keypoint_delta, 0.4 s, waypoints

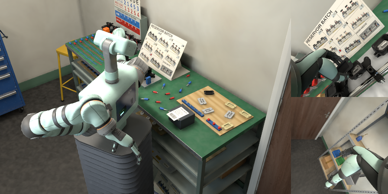R -97 778 710, 0 100 0, 89 0 -46, 81, tips 13 -10 103, 18 89 104, 3 90 105. L -142 1120 2025, 0 100 0, -78 0 -63, 36, tips 13 -15 105, 20 -63 105, 6 -63 105. Base. Camera 1284, -3 60 80, 100 4 0

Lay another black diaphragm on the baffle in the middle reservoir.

R501500499499500501499501501 L507501498505500503498500497t500500500i500499500m500500500 B500500500
